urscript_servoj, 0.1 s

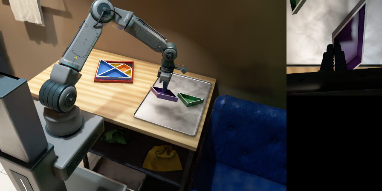R joints 2 47 -51 98 43 56 15, 483 -320 101, 0 0 -100, -100 -9 0, 3. Torso joints 507. Base. Camera -472 -555 834, 73 27 -63, 38 -92 4
servoj([0.0402, 0.8256, -0.8846, 1.7182, 0.7510, 0.9732, 0.2690])
rq_move(249)
set_torso([0.507])
set_base([0.000, 0.000, 0.0000])

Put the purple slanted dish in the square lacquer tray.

servoj([-0.0992, 0.8217, -0.8938, 1.7363, 0.7616, 0.9729, 0.3424])
rq_move(254)
set_base([0.000, 0.000, -0.0004])
